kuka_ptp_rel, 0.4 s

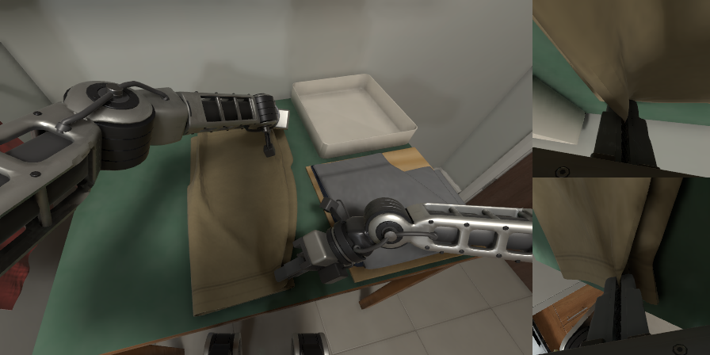R joints 49 52 -92 123 -97 37 -138, 241 -32 811, -18 71 -68, 17 -66 -74, 3. L joints 77 -4 -116 42 -128 35 70, 674 -14 815, 70 -11 -71, 16 99 0, 3. Torso joints 410. Base. Head 0 53. Camera 114 0 1276, 61 0 -79, 0 -100 0

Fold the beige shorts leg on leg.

R: PTP_REL {A1 -0.27, A2 0.39, A3 0.03, A4 -0.39, A5 1.09, A6 -0.25, A7 -1.49}
R: GRIP(0.0)
L: PTP_REL {A1 -1.12, A2 -1.51, A3 0.19, A4 -2.99, A5 1.01, A6 -1.03, A7 -2.02}
L: GRIP(1.8)
